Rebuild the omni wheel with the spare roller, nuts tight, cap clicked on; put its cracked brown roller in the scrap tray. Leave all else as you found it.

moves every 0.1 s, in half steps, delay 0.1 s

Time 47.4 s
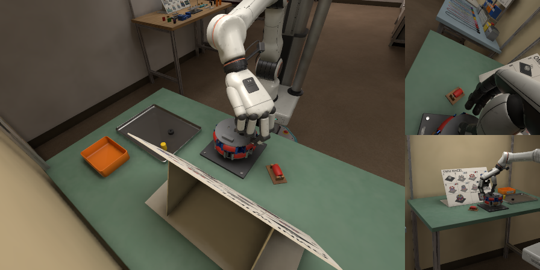C545 R530610360500600500545500411030t528542676i534593678m509593678r486558594l470556584e565539475

R466484495t494498500
R472496480t495500500
R492510470t497502500
R510516470t499502500
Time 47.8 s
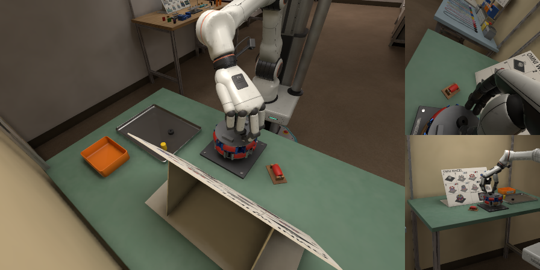C545 R523608359500600500545500411034t522538677i534593678m509593678r486558594l470556584e561541471

R524512474
R532504481t503505499
R538500495t506506499
R536498513t507505499
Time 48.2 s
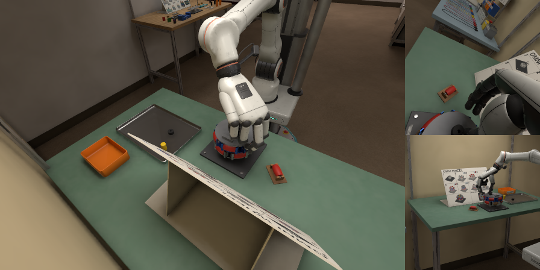C545 R527610353499600501546501411033t515539677i534593678m509593678r486558594l470556584e562542469

R530498528t511502500
R513498538t510496501
R491500536t505494502
R478498530t501495501
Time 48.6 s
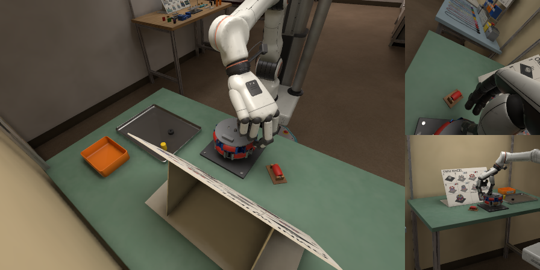C545 R531610358500600500545500411027t526545675i534593678m509593678r486558594l470556584e566539475

R470488522t498494501
R464480513t496493501
R466484495t494495501
R472496480t494498501
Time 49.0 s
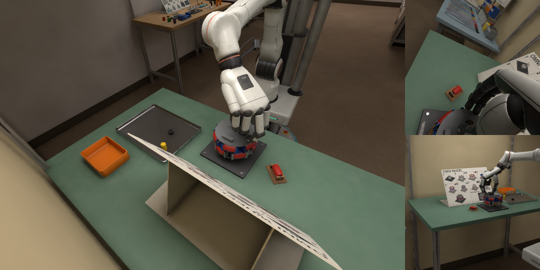C545 R525608362500600500545500411034t526538677i534593678m509593678r486558594l470556584e563540474

R492508470t497501500
R510516470t498503500
R524512474t500504499
R532506481t502506499
